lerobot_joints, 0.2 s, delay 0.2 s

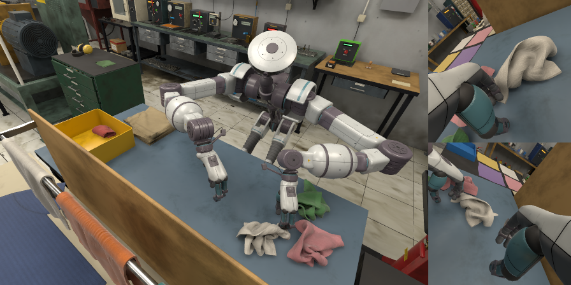R joints 129 21 -83 86 89 -60 4, 815 141 135, 1 1 -100, 48 88 1, 40, tips 22 28 153, 30 88 155, 6 88 154. L joints 115 72 -81 125 47 -92 92, 681 390 21, 2 2 -100, -76 -65 -3, 40, tips 22 -29 153, 30 -89 154, 6 -88 154. Torso joints 265. Base. Camera 1312 462 825, -65 -45 -61, -60 80 5
{"right_j1.pos": 128.7, "right_j2.pos": 21.5, "right_j3.pos": -82.5, "right_j4.pos": 86.2, "right_j5.pos": 88.8, "right_j6.pos": -60.5, "right_j7.pos": 3.8, "right_grip.pos": 34, "right_thumb_x.pos": 21.5, "right_thumb_y.pos": 28.0, "right_thumb_z.pos": 153.4, "right_index_x.pos": 29.7, "right_index_y.pos": 88.1, "right_index_z.pos": 154.9, "right_middle_x.pos": 6.1, "right_middle_y.pos": 88.5, "right_middle_z.pos": 154.2, "left_j1.pos": 114.6, "left_j2.pos": 72.4, "left_j3.pos": -80.6, "left_j4.pos": 125.4, "left_j5.pos": 47.0, "left_j6.pos": -92.1, "left_j7.pos": 92.2, "left_grip.pos": 33, "left_thumb_x.pos": 21.6, "left_thumb_y.pos": -28.7, "left_thumb_z.pos": 152.9, "left_index_x.pos": 29.8, "left_index_y.pos": -89.1, "left_index_z.pos": 154.4, "left_middle_x.pos": 5.6, "left_middle_y.pos": -88.1, "left_middle_z.pos": 154.2, "t1.pos": 265.2, "forward.pos": 0.0, "left.pos": 0.0, "turn_left.pos": 0.0}

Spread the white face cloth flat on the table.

{"right_j1.pos": 128.7, "right_j2.pos": 21.4, "right_j3.pos": -82.5, "right_j4.pos": 86.2, "right_j5.pos": 88.8, "right_j6.pos": -60.5, "right_j7.pos": 3.8, "right_grip.pos": 34, "right_thumb_x.pos": 21.7, "right_thumb_y.pos": 27.9, "right_thumb_z.pos": 153.5, "right_index_x.pos": 29.7, "right_index_y.pos": 88.7, "right_index_z.pos": 154.4, "right_middle_x.pos": 6.1, "right_middle_y.pos": 88.4, "right_middle_z.pos": 154.2, "left_j1.pos": 114.1, "left_j2.pos": 73.4, "left_j3.pos": -80.2, "left_j4.pos": 127.6, "left_j5.pos": 48.3, "left_j6.pos": -93.1, "left_j7.pos": 92.9, "left_grip.pos": 35, "left_thumb_x.pos": 20.6, "left_thumb_y.pos": -27.0, "left_thumb_z.pos": 153.1, "left_index_x.pos": 29.7, "left_index_y.pos": -88.3, "left_index_z.pos": 154.4, "left_middle_x.pos": 5.6, "left_middle_y.pos": -88.1, "left_middle_z.pos": 153.8, "t1.pos": 265.1, "forward.pos": -0.1, "left.pos": -0.1, "turn_left.pos": 0.0}
